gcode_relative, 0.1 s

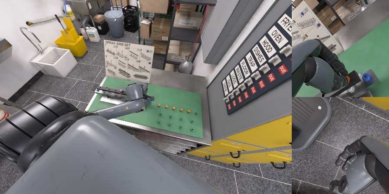R 12 -337 701, -78 0 -63, 63 1 -78, 32, tips 17 23 124, 26 71 125, 6 71 124, -15 71 121. L 445 248 1029, 6 1 -100, -95 -30 -6, 0, tips 17 -39 123, 24 -53 125, 6 -54 125, -13 -40 64. Base. Head 31 57. Camera 108 35 1619, 47 27 -84, 51 -86 0

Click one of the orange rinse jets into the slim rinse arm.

T1 G91 G1 X0.0 Y0.0 Z0.0 A0.0 B0.0 C0.0 S31.1
T2 G91 G1 X-0.7 Y-0.5 Z-4.8
